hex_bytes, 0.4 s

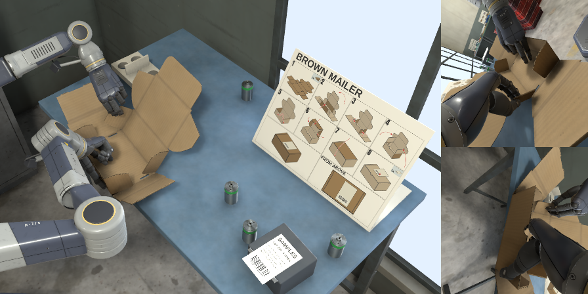R -317 1031 832, 47 87 -16, -10 23 97, 96, tips 16 -10 122, 23 100 126, 6 106 125, -10 40 66, -21 39 60. L -305 992 1029, 29 95 5, -36 6 93, 0, tips 15 -39 123, 23 -52 124, 6 -51 126, -10 -43 56, -22 -41 51. Base. Camera 1864, 0 75 67, 100 0 0

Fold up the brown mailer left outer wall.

80080080080080080022380080080080080080080080080080080080080080080085A7B27EE71173E771FFF800800800800800800800800800800800800800800800800800800
